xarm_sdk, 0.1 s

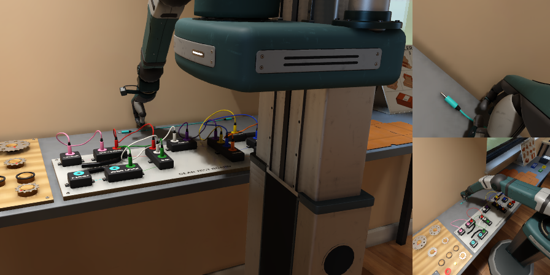R 101 -719 21, -1 0 -100, 5 -100 0, 4, tips 18 32 105, 19 60 107, 6 44 73. Base. Camera 330 657 426, -31 -90 -31, -95 32 2
arm.set_servo_cartesian([101.1, -718.9, 21.5, -179.8, 0.4, 2.6])
arm.set_gripper_position(36)
arm.move_thumb(17.6, 32.5, 105.3)
arm.move_index(18.5, 59.6, 106.6)
arm.move_middle(6.2, 43.5, 72.6)
base.move(0.0, 0.0, 0.0)

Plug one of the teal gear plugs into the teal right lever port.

arm.set_servo_cartesian([101.1, -718.9, 21.4, -179.8, 0.5, 2.5])
arm.set_gripper_position(61)
arm.move_thumb(17.3, 30.7, 106.8)
arm.move_index(17.4, 62.5, 108.0)
arm.move_middle(6.3, 43.5, 74.6)
base.move(-0.1, 0.0, 0.0)
